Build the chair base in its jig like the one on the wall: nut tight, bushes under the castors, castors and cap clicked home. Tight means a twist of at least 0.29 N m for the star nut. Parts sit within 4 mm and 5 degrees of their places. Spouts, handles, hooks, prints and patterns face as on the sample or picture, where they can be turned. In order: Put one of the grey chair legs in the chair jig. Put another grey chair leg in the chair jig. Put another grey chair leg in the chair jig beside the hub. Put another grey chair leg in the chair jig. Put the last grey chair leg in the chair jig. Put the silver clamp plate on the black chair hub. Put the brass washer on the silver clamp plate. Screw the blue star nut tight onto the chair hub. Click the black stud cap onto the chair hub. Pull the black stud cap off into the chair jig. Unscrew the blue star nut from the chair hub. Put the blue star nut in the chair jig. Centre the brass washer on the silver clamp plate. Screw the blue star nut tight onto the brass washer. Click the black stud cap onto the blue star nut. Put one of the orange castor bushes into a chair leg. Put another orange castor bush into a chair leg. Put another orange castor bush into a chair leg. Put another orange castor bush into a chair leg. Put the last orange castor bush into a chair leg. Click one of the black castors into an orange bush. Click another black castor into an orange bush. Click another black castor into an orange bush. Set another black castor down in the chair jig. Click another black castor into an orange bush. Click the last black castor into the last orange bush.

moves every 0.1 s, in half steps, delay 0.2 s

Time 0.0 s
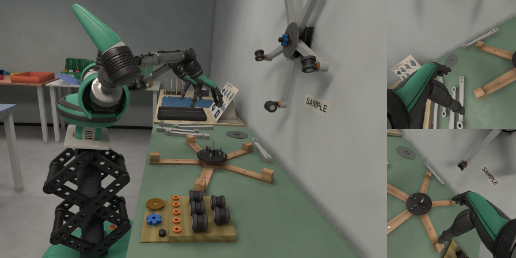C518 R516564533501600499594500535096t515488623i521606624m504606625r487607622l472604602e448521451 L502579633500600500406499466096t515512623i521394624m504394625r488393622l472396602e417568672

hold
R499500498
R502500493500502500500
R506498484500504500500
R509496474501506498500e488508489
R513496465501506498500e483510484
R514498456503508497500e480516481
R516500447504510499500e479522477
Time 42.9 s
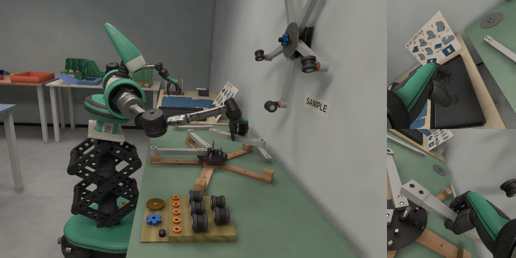C518 R556606555509598515546482587025t515525624i521566625m504566625r487565622l473563609e466581511 L467597749500600500403500476045t515483625i521423626m504424625r487423622l472421609e359558741

R517560474t498521494m501495499
R505546488
R501522498
R498508501498502501500
hold
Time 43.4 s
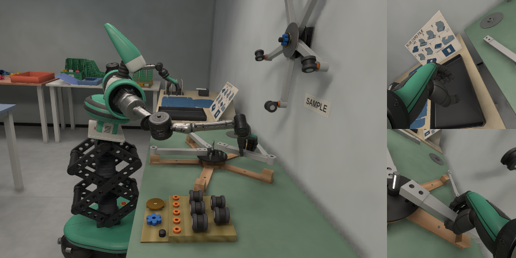C518 R566620540509598515549482585025t515525624i521566625m504566625r487565622l473563609e470586516 L467597749500600500403499476045t515483625i521423626m504424625r487423622l472421609e359558741

hold
hold
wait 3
R501496502
hold
hold
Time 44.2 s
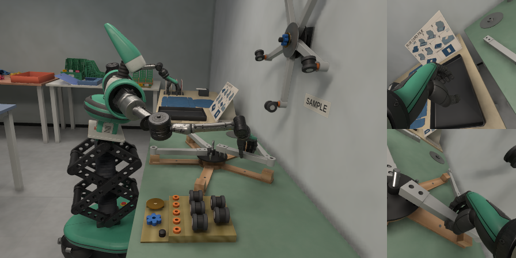C518 R566622541509599514550483585025t515525624i521566625m504566626r487565622l473563609e470586516 L467597749500600500403499476045t515483625i521423626m504424625r487423622l472421609e359558741

hold
R498498501499500498500
R501498502497502497500
R501498502
R501500502496502499500
R500508500
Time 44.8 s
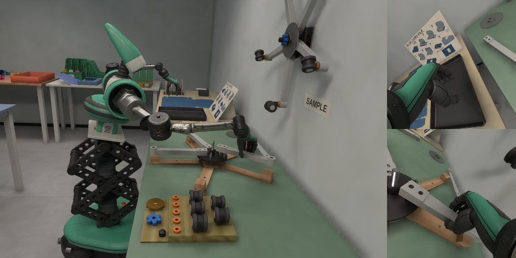C518 R566622541510599513550484585025t515525624i521566625m504566626r487565622l473563609e470586516 L467597749500600500403499476045t515483625i521423626m504424625r487423622l472421609e359558741

R500516500
R500524500t500521494r500495498
R500528500
R500528500
R498522501
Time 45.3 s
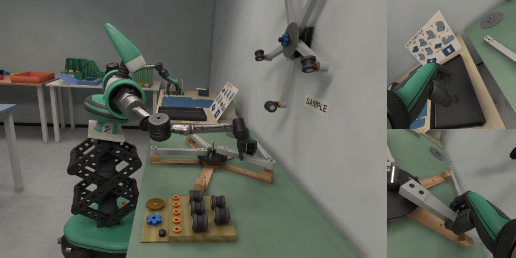C518 R566626541510599511551485585025t515525624i521566625m504566626r487565622l473563609e470587516 L467597749500600500403499476045t515483625i521423626m504424625r487423622l472421609e359558741

R498512501
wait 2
R500498500
R500500500t500516496i499492498m500496499r501497499 L499500498
Rt500506499i500497500m500499500r500499500 L504504493500506500500
Rt500499500i500501500m500501500r500501500l500501500 L512510484500512500500
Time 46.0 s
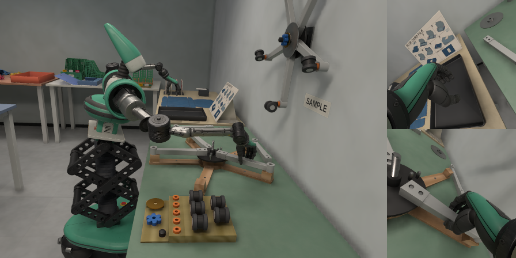C518 R566630541510599511551485585025t515525624i521566625m504566626r487565622l473563609e469589516 L467597749500600500403499476045t515483625i521423626m504424625r487423622l472421609e359558741

Rt500499500i500501500m500501500r500501500l500502500 L523518472500524500500
R500498500t500499500i500502500m500502500r500502500l500503500 L532524461500534500500
R500486500t500498500i500502500m500503500r500502500l500503500 L537528456500538500500
R494466502500504500500t500495500i500505500m500507500r500507500l500507500 L537528456500540500500
R480442510499510502500t500493500i500508500m500508500r500509500l500513500 L535528456500540500500
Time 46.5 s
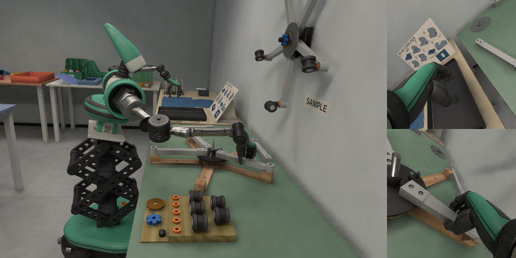C518 R566630541510599511551485585030t515523624i521568626m504567626r487567622l473565609e469589516 L471600744500600500400499491045t515483625i521423626m504424625r487423622l472421609e364565744

R462424519497520505500t500496500 L535528454500540500500
R444420529497528505500 L535526454500540500500
R432428537496534507500 L535526454500542500500
R425438543496536507500m500500499 L533526457500542500500
R425446543496536509500 L534526459500540500500
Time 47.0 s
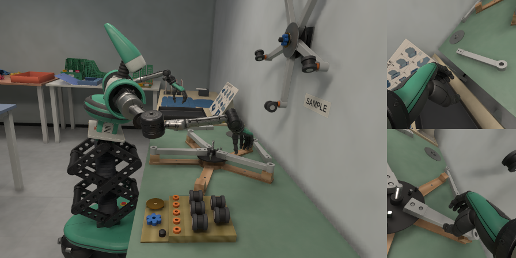C518 R560616545510599508561488578044t515517624i521576626m504576626r487576622l473578609e461581508 L481608732499600500404499526045t515483625i521423626m504424625r487423622l472421609e379584746

R427448542496536509500 L534526459499540498500
R429450542496536509500 L535526456499540498500
R435456536498532507500 L535526456500540500500
R446464528498528507500 L533526457500540500500
R464474521497520505500 L533526457500540500500
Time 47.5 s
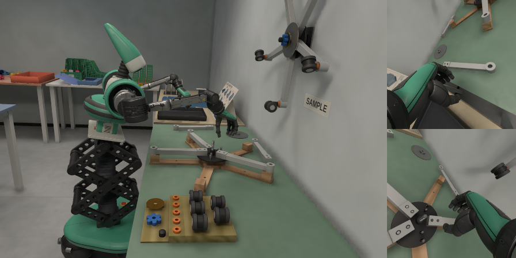C518 R541601556505600501583495555044t515517624i521576626m504576625r487577622l473579609e446565501 L489615721500600500419500559045t515483625i521423626m504424625r487423622l472421609e394596743

R479484513499512504500e499506498 L535526456500540500500
R489492505e502506499 L537526456500540500500
L536526454500540500500
L535530454500540500500
L537530456500540500500
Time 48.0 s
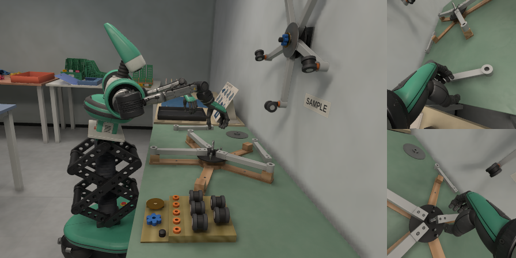C518 R532596560502600500591499541044t515517624i521576626m504576625r487577622l473579609e443562500 L497621711499600500443500582045t515483625i521423626m504424625r487423622l472421609e410600737

L534532459500536500500
L529532464500530500500
L518530476499518498500
L509524487499510498500
L501514496
